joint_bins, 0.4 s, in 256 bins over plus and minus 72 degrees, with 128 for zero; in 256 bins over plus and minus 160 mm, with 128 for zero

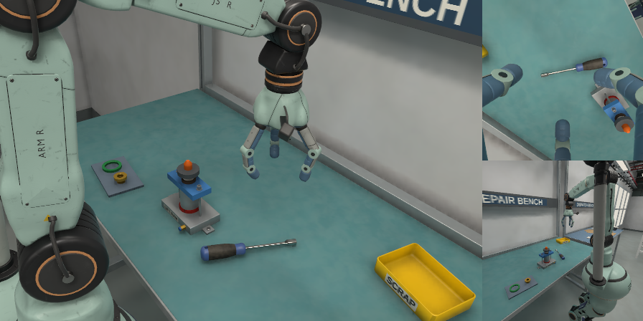R joints 16 -8 110 1 71 -124, 334 -93 1166, -1 -1 -100, -31 95 -1, 79, tips 0 -54 147, 38 22 147, -38 22 147. Torso joints 278. Base. Camera -145 -513 1591, 57 61 -55, 74 -67 3

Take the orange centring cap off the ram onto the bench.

107 126 134 125 123 131 94 128 140 128 122 125 128 134 125 128 128 128 128 128
